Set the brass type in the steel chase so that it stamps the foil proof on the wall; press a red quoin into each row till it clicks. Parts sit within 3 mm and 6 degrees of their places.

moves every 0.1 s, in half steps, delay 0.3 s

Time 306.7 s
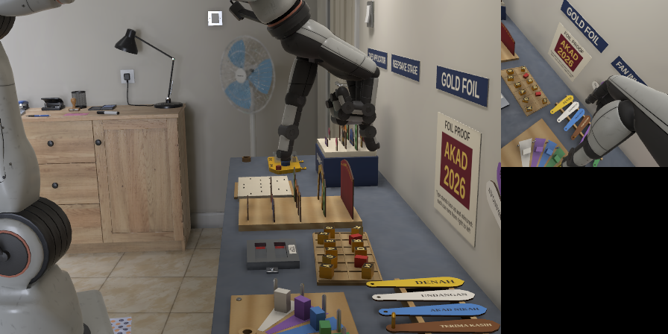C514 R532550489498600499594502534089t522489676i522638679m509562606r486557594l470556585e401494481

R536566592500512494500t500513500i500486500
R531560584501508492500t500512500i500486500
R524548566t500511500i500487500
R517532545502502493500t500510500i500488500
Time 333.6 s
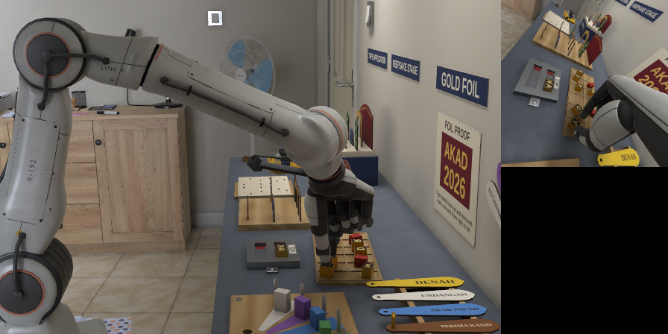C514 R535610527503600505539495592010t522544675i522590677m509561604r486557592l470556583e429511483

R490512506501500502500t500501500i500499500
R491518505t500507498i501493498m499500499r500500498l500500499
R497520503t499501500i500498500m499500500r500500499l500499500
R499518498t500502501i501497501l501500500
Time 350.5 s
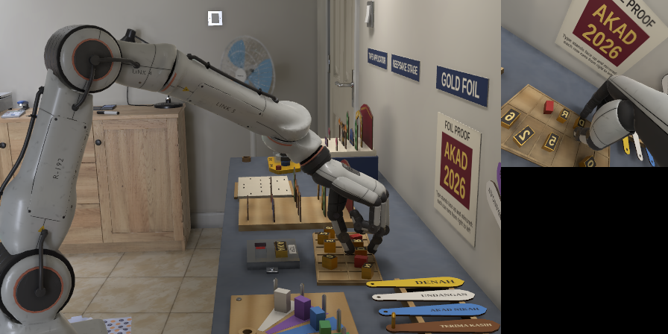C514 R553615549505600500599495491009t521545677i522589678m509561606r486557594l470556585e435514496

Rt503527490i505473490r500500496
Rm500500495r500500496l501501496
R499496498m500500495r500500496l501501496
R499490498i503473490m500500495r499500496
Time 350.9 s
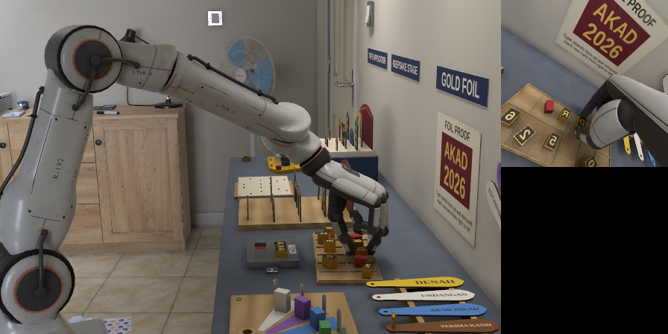C514 R553616549505600500599495491005t521547676i522587678m509561602r486557591l470556582e435514496

R499482498m500500496r499501496l500501497
R499472498m500500496r500501496l500501497
R499466498m500500496r500501496l500501497
R499464498m500501496r500501497l500501497
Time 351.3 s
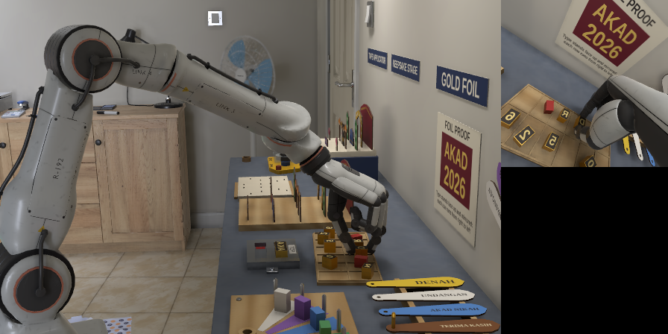C514 R553615549505600500599495491005t522548676i522587678m509561596r486557586l470557577e435514496

R499478498
Rm500502498r499502498l500501498
hold
hold
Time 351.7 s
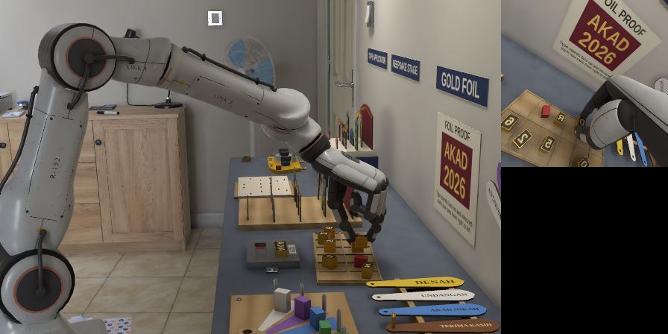C514 R553608550506600500599494491005t521548676i522586678m509562591r486558581l469558573e433513495

R484478503m500501499r500502499
R465460511500498497500
R430460525499496493500
R397476540499494490500
R378486548501492486500
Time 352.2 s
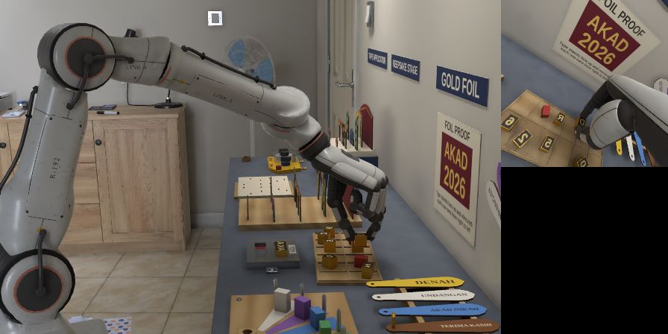C514 R552607550505600500599495491006t521548676i522586678m509564590r486560580l469559572e432513495

R373496547501490486500
R381516542501492489500
R397532540500494494500
R434546524502496499500
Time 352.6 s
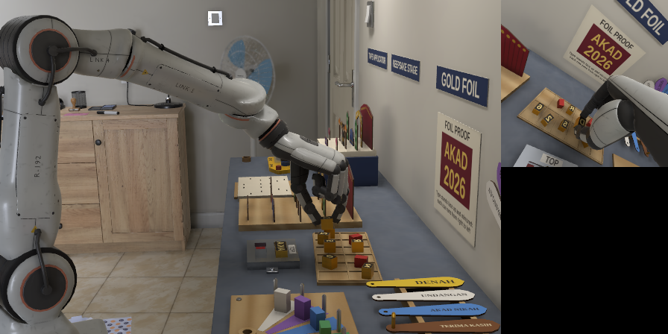C514 R533601558514599501599486495006t521548676i522586678m509565589r486561579l469559572e418510488

R474550509
R496534501
hold
R500498497
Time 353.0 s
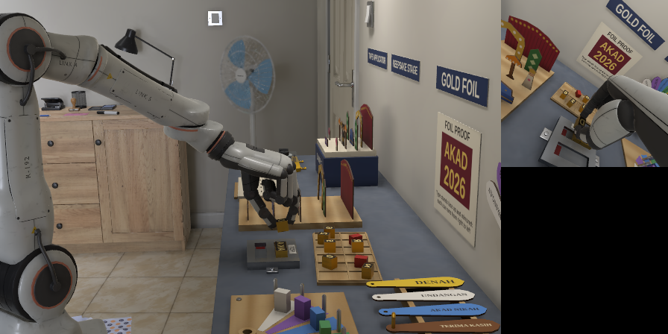C514 R513606566522598502598478499006t521548676i522586678m510565589r486561579l469559572e411509483

hold
hold
R499504496499498498500
R499510496
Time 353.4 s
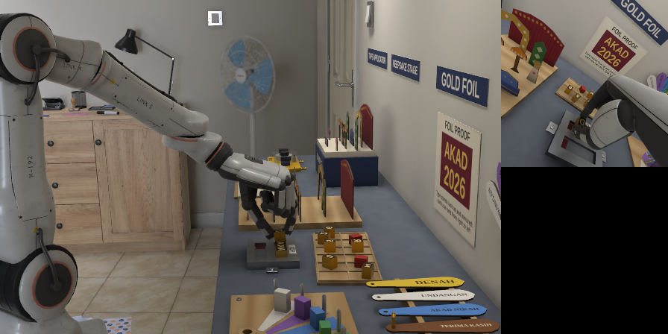C514 R512611566520598502598480500006t521548676i522586678m510565589r486561579l469559572e412509484

R499512496500498500500
R499510496
R499506496
R499504498
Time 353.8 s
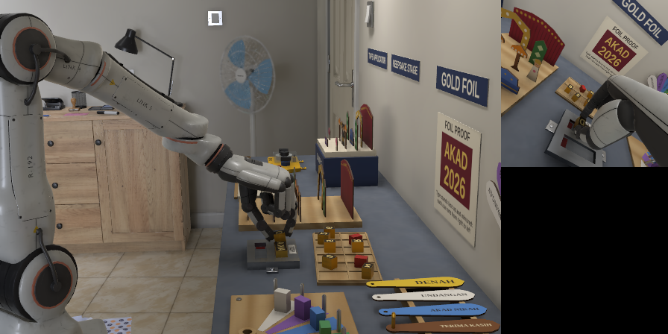C514 R512612566521598502598479501006t521548676i522586678m510565589r486561579l469559572e413509484

R497500500
R496500498
R496498498498500501500
R496500498500500506500
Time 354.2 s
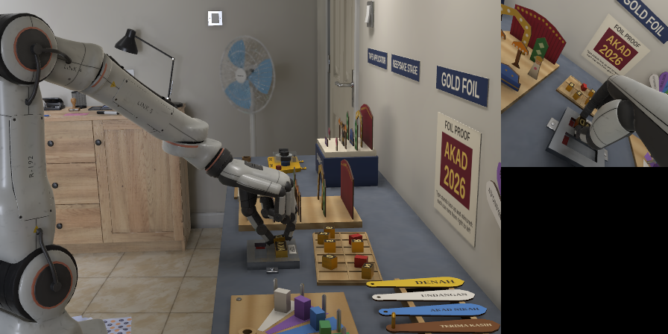C514 R512614566521598502598479501006t521548676i522586678m510565589r486561579l469559572e413509485

R500502497501500510500
R502502496500500516500
R505504496499500517500
R506504495500500516500
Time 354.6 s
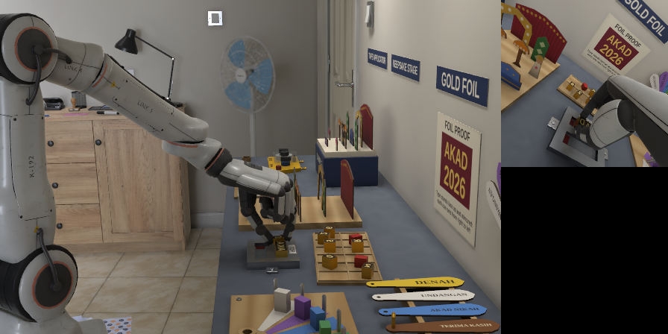C514 R512614566519598502598481501006t522548676i522587678m510565589r486561579l469559572e413509485

R505502493502500512500
R502502493501500507500
hold
R500500497
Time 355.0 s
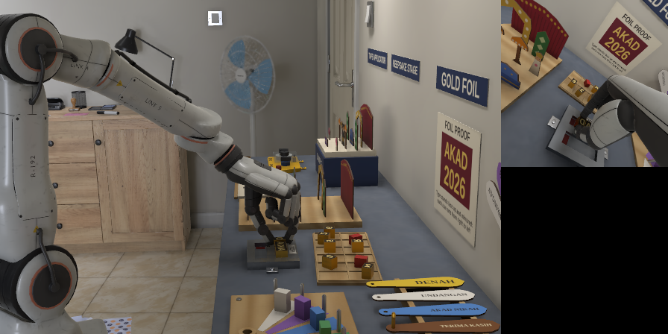C514 R512615565509600502600491501006t522548676i522587678m510565589r486561579l469559572e414509486

hold
hold
Rt501513497i503486496
R500500500t499500500i500499500
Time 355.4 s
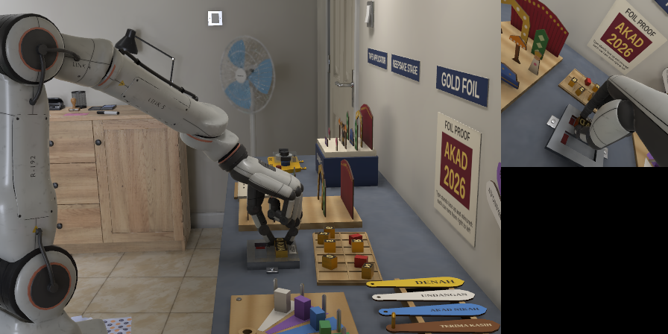C514 R513615565505600502600495501006t522548676i522587678m510565589r486561579l469559572e415509486

Rt500499500i500501500
R502502499t500499500i499501500
R502498499t501498500i500501500
R500492497t501500500i500498500
R502472499t500494500i499504499m500499502r500499501l500499501
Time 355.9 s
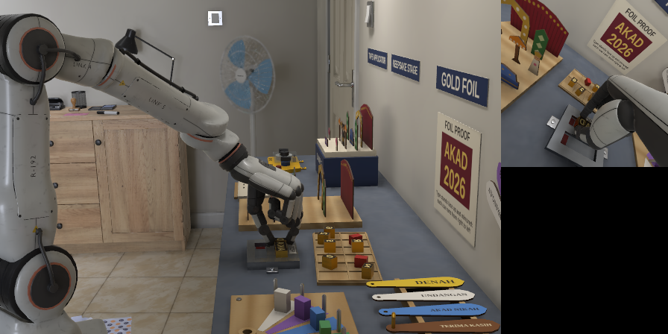C514 R513615565505600502600495501008t521547676i522589679m509565589r486561579l469559572e415509487

R510450497500496500500t500487500i500510499m500497505r500498506l501498505
R541446484500484500500m500496508r500498505l502496506
R572456471500472500500t500494500m499499509r500498508l501498507
R575474465500466500500m499500509r500500505
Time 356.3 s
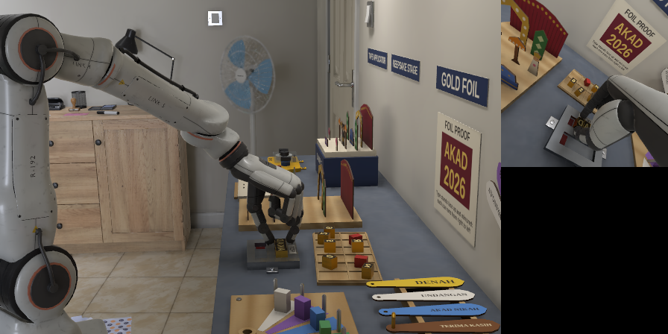C514 R513613565505600502600495501011t522545676i522590678m510564589r486561580l469559572e414509486

R563486466500464500500m500500504r500501505l501499503
R548492467502466499500m500500503r500500503l501500502
R541492471500468497500m500501503r500500503l500500503
R536494472500470497500r500499502l500500502
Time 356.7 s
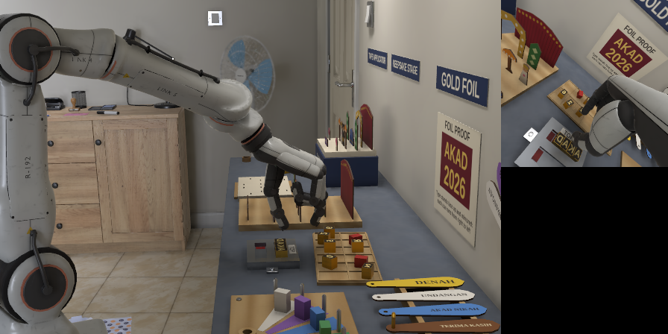C514 R525604560504600502598496519026t522534676i522600678m509561600r486558588l469556580e415509485

R534496472502472499500m500501502l500500502
R532498473502472499500r500499501
R531496471500470497500r500499501
R531498469500468497500
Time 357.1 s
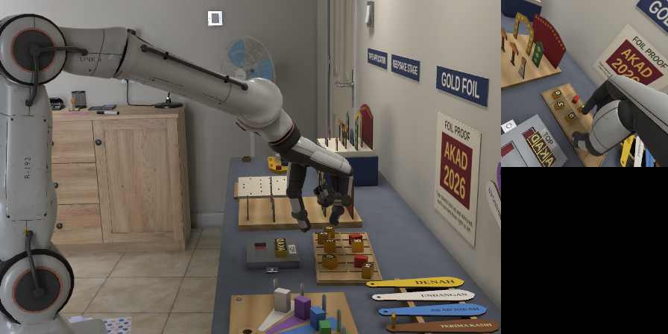C514 R534603554503600502590496543026t522534676i522600678m509561604r486559592l470555583e418510485

R533498464500466500500
R538500458500462500500
R541500450500458500500i499501500
R543504433502456499500t499504500i499496500
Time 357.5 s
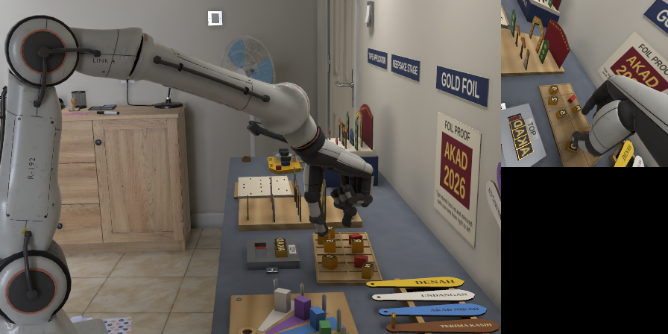C514 R541602548504600503578495562026t522534676i522600678m509562605r486557594l469555584e423510486

R543510417502456499500t500504500
R532522426500466500500
R516538450498482501500t500502500i500497500
R501536476498494501500t501511498i502489498m500500497r500500497l501501498
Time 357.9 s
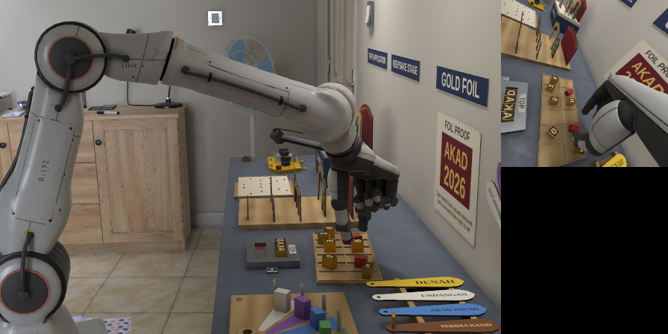C514 R550603537503600504555495583025t522535676i521600678m509562605r486557594l469555584e436513486

Rt500502500i500497500m499500500r499500500l501500500
Rt500510498i501490498m500500498r500500498l500500498
Rt499494501i499505501m500500502r500500502l500500501
Ri499505501
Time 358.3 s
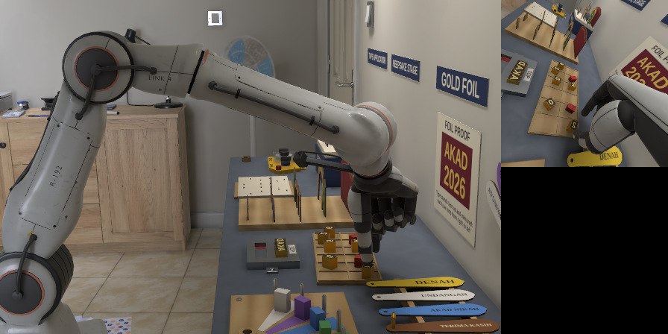C514 R554609526502600505541495591016t522541676i522593677m509562604r486557593l470555584e445517483

hold
R497500500t500499500i499501500
R494506502t501507499i501494499m500500499r500500499l500500499
R491514505500498500500t501502500i500498500m500500501r499500500l501500500
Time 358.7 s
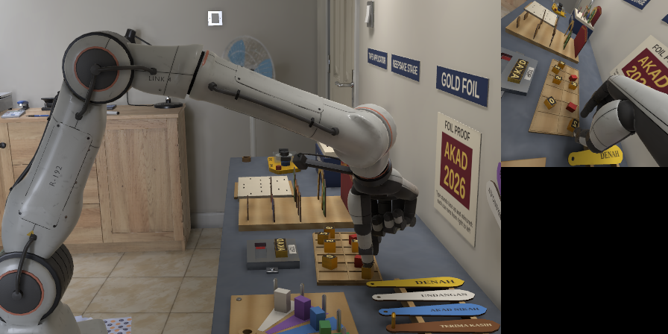C514 R554609526502600505541495591016t521540676i522593678m509562605r486557593l470556584e445516483

R493520504t501507499i501493499m500500499r500500498l501500499
R496522501t499499501i499500501m500500501r500500501l500500501
R497518500t499501501i499497501r500500501l500500501
R499512498t500501501i500497501r500500501
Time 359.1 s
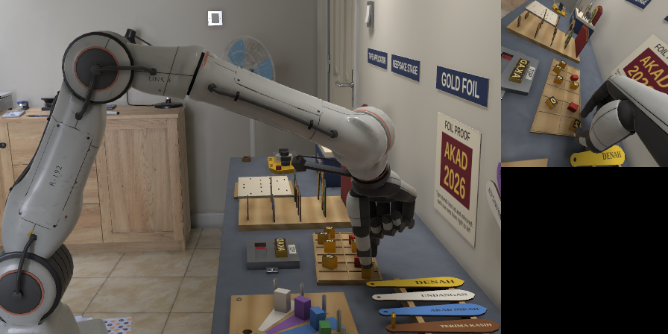C514 R553611527502600505541495591012t522543676i522591678m509562605r486557593l470556584e445516484

R499506498t500504500i501493499
R499500498t500505500i501495499
Rt501507498i501491497m500500499r500500499l501500499
Rt502517495i503482494m500500496r500500496l501500496
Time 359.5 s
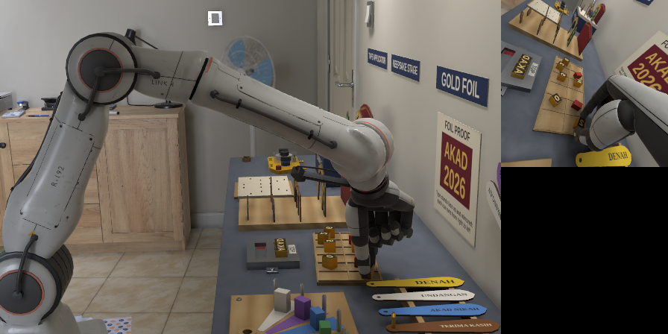C514 R553615527502600505540495591010t521544677i522588679m509562606r486557594l470556585e446517484

Rt502526491i504473490m500499495
Rt503527491i505473490m500500495r500500496l501501496
R499494498t503527490m500500495r500500496l501501496
R497490500m500500496r500500496
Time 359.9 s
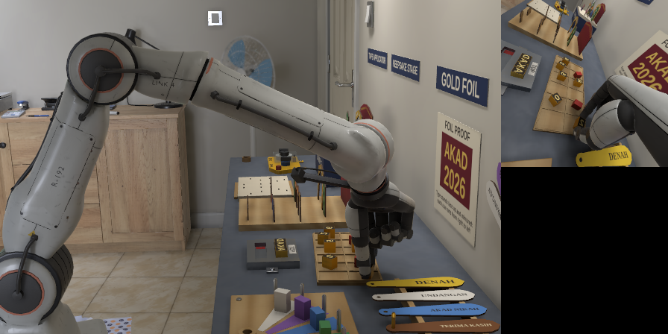C514 R553616527502600505540495591007t521545677i522585678m509562604r486557592l470556583e447517484

R497480500t503527491m500500496r500501496l500501497
R499472498m500500496r500501496l500501497
R499466498m500500496r500501496l500501497
R499468498m500500496r499501496l500501497
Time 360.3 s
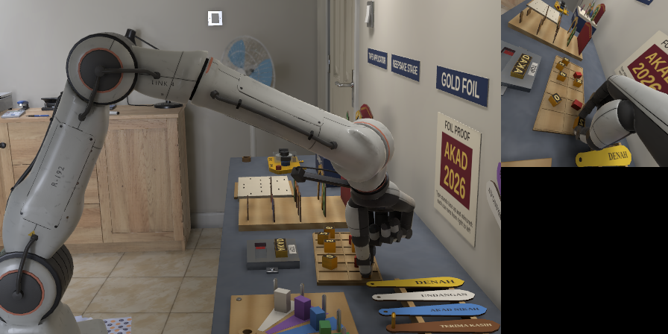C514 R553615527502600505540495591006t521546676i525585678m509562598r486557587l470557578e446517484

R498478501
Rt504527491m500501497r499502498l500501498
hold
Rt505527491m500502498r500502499
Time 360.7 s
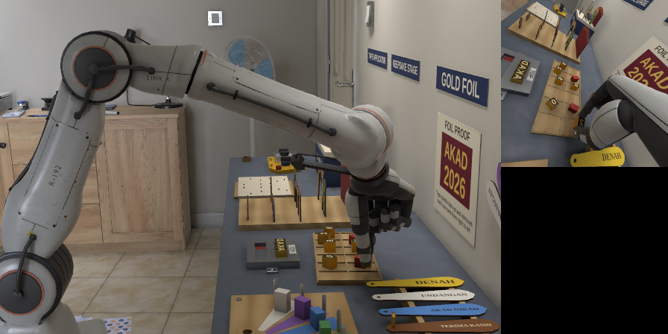C514 R553609527502600505540495591006t521546676i525585678m509562592r486558582l470558574e444516483

R497494500
R492476509502504499500
R481460524502512499500
R456462545503528497500
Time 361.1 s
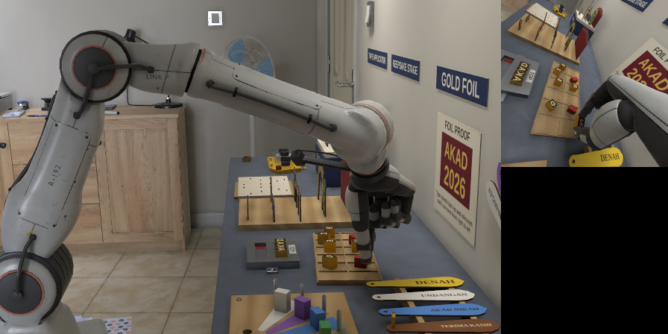C514 R553608527502600505540495591006t521546676i525585678m509563589r486560580l469559572e444516484

R437474559505544496500
R433486551505548496500
R440492537505546496500
R448496525505542496500
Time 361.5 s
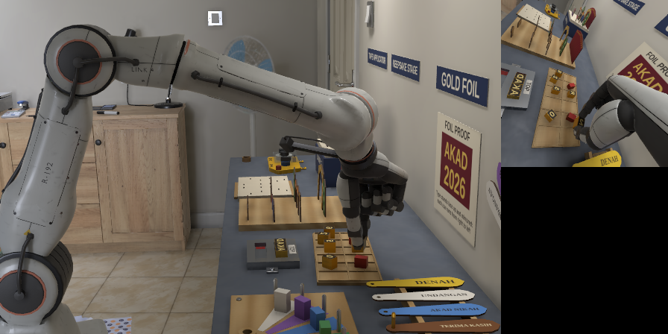C514 R549602533503600506550493586007t522546676i525585678m509564589r486560580l469559572e436513484

R456496519503536497500t506527491r499501499
R463498515503532497500
R468498514503528497500
R471498512502524499500
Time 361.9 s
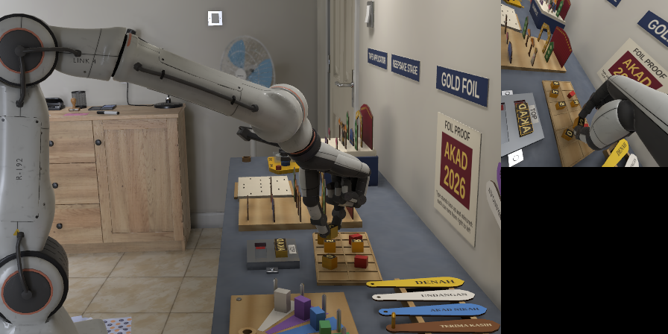C514 R536601542508599507576489564007t522546676i525585678m509564589r486560580l469559572e415509482

R472498510502522499500
R472498510502522499500
R472498510500524497500
R471500509500524497500
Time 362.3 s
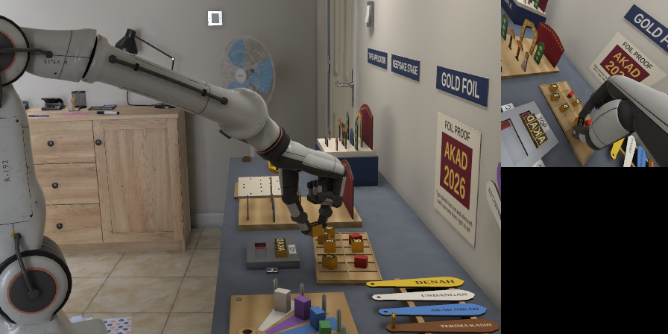C514 R529600545512599507588486546007t524546676i525585678m509564589r485561579l469559572e406509479

R467500510502526499500
R457502511502532499500
R446502514500538497500
R435510516499538496500
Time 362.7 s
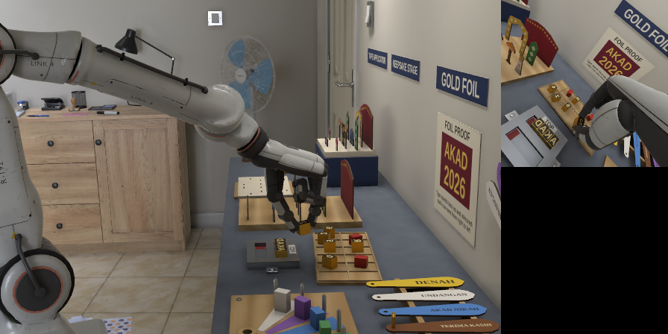C514 R523600547515599506594484530007t524546676i525585678m509564589r485561579l469559572e402510475

R419520516499538496500
R427534509499530498500
R457548505498516501500
R486546499
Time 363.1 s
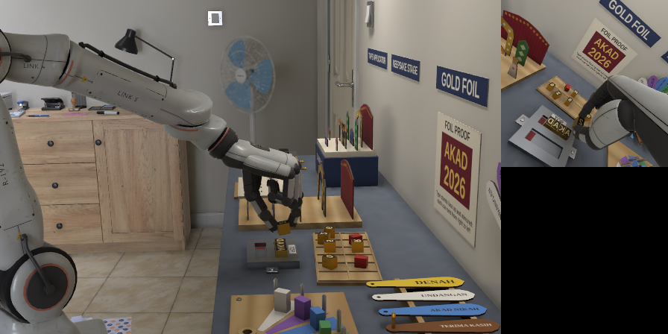C514 R512601550519598502598481504007t524546676i525585678m509564589r485561579l469559572e401510471

R497526497
hold
hold
hold
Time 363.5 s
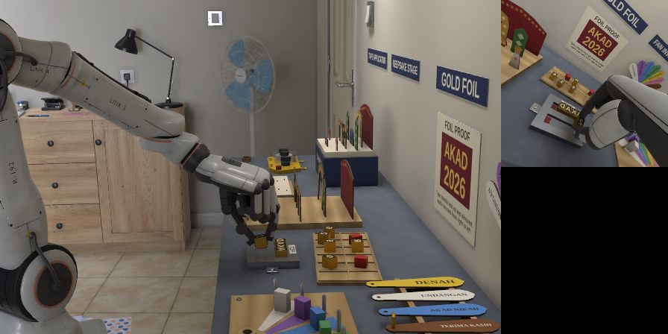C514 R502610552521598499597479491007t524546676i525585678m509564589r485561579l469559572e404510472

R499506498496492501500
R500512497492486499500
R500512497494490500500
R500508497
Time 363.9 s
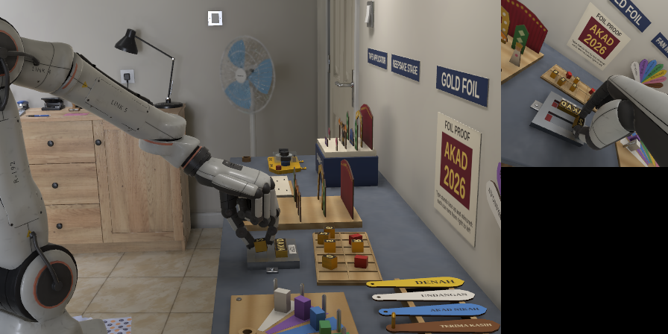C514 R502611552520598499597480491007t524546676i525585678m509564589r485561579l469559572e404510472

R499506498
R499504498
R496502498
R496500498
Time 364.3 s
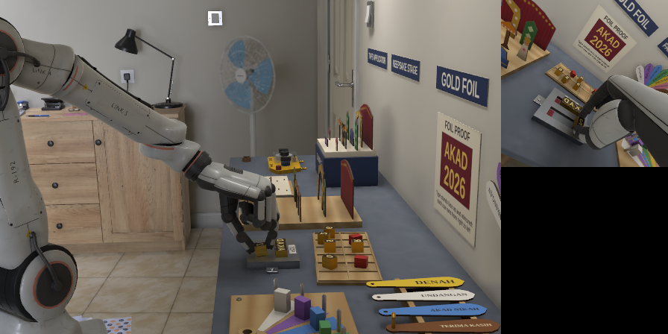C514 R502613551520598496598480498007t524546676i525585678m509564589r485561579l469559572e405510473

R496498498501500502500
R496500498501500504500
R500502497501500510500
R503502497499500514500
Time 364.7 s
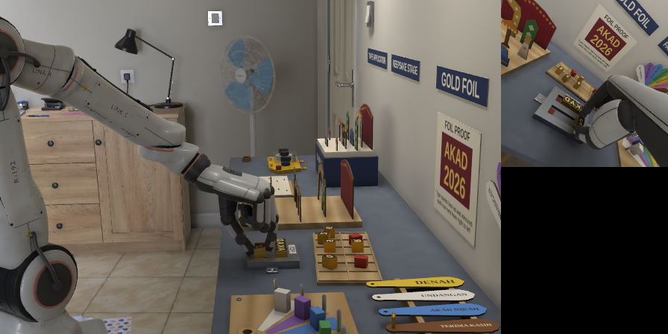C514 R502614551521598497598479498007t524546676i525585678m509564589r485561579l469559572e405510473

R505504496499500517500
R507504496500500516500
R506504495500500513500
R505502493501500507500
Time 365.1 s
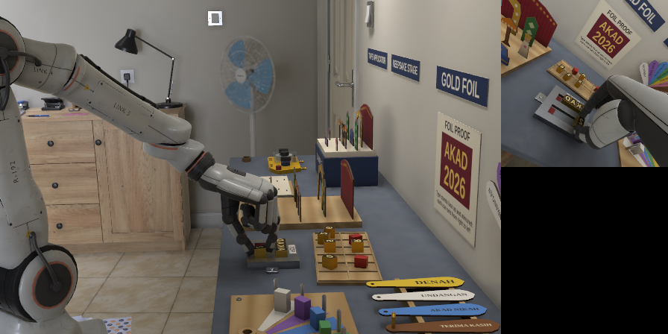C514 R502614551515599497599485498006t524547676i525586679m509564589r485561579l469559572e405510474

hold
hold
hold
R499502498498500501500t502513496i500486495
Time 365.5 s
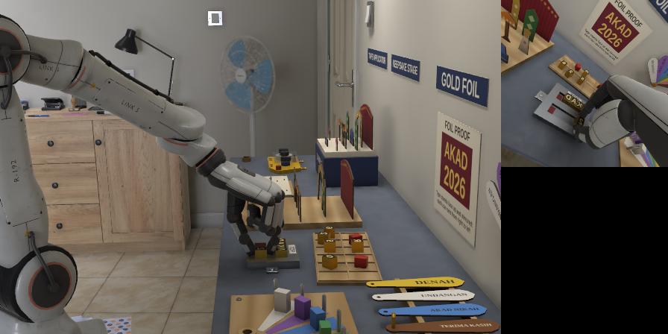C514 R503615551505600497600494498007t525547676i525585679m509564589r485561579l469559572e406509476

R498502501t499500500i500499500l500500501
R497502500t500499500i500501500l500500501
R494502500t501499500i501501500l501500500
R496500498t501498500i501502500l501500500
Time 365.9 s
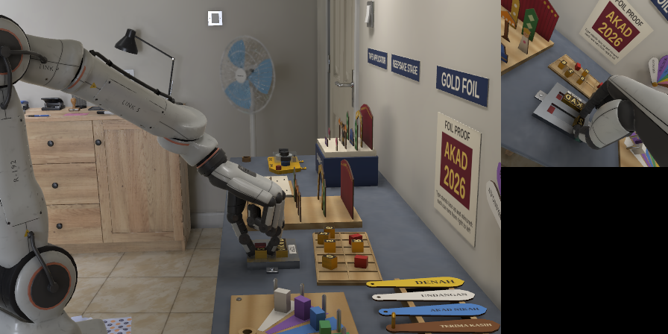C514 R503615551505600497600495498007t525547676i524586679m509564589r485561579l469559572e406509476

R499494498t501500500i501499500
R500472497500502500500t500494500i499505499m500499503r500499502l500499502
R509450495502506499500t498489500i498512499m500499508l500500504
R542448485502526499500t497490500i496512499m500499508r501497508l501499505
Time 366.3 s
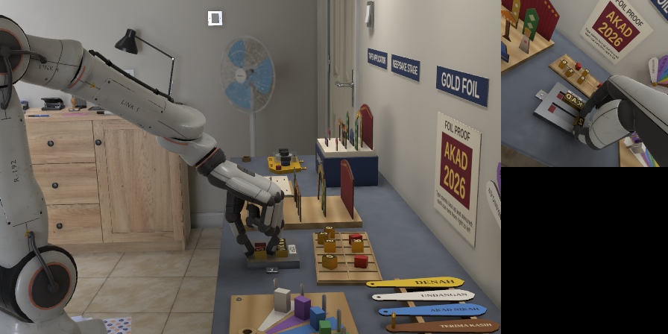C514 R502615551505600496600495498010t525545676i525589679m509564589r485561579l469559572e406509475

R577462474501550502500i497506500m500500509r500498505l502497508
R594478468501566502500m500499508r501496506
R589492469502574499500t499504500i500498500m499499507r500499508l501498506
R591502468500574497500i500495500
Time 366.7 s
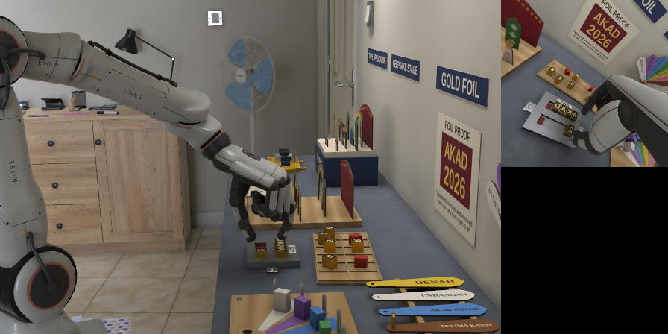C514 R508606548505600497599495484026t523534677i522600678m509563597r486558585l469558577e405509475

R589512469500566497500
R569526476499544498500t500502500i500498500r500501500
R541536484499522498500t501510498i501490498m500500498r500501497l500501498
R516524491497508497500t500502499i500496499m500501500r500500499l501500500
